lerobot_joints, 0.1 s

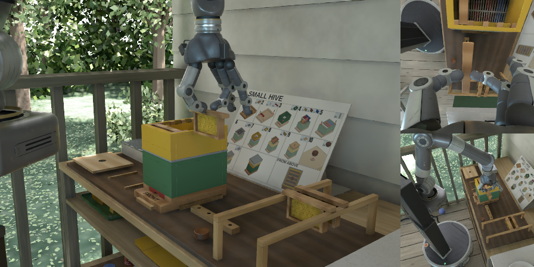R joints 69 13 23 116 -23 60 -22, 364 -343 281, 1 -1 -100, 81 -58 1, 12, tips 0 -19 158, 30 95 176, 0 16 160, -30 95 176. Torso joints 797. Base. Camera -542 -611 445, 93 30 -23, 30 -95 0
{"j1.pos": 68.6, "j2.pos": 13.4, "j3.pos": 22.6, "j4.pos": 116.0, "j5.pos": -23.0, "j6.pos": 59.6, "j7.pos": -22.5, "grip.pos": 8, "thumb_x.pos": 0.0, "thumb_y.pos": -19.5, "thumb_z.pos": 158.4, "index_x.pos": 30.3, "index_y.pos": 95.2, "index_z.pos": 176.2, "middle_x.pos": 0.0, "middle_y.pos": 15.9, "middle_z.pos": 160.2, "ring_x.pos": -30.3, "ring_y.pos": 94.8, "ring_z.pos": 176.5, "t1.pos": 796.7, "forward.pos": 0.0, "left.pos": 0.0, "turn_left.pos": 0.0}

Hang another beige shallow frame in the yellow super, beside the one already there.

{"j1.pos": 66.0, "j2.pos": 12.9, "j3.pos": 26.6, "j4.pos": 114.9, "j5.pos": -24.1, "j6.pos": 62.4, "j7.pos": -17.1, "grip.pos": 0, "thumb_x.pos": 0.0, "thumb_y.pos": -11.6, "thumb_z.pos": 154.2, "index_x.pos": 30.3, "index_y.pos": 95.6, "index_z.pos": 176.2, "middle_x.pos": 0.0, "middle_y.pos": 4.2, "middle_z.pos": 153.5, "ring_x.pos": -30.3, "ring_y.pos": 94.4, "ring_z.pos": 176.7, "t1.pos": 796.4, "forward.pos": 0.2, "left.pos": 0.0, "turn_left.pos": 0.0}
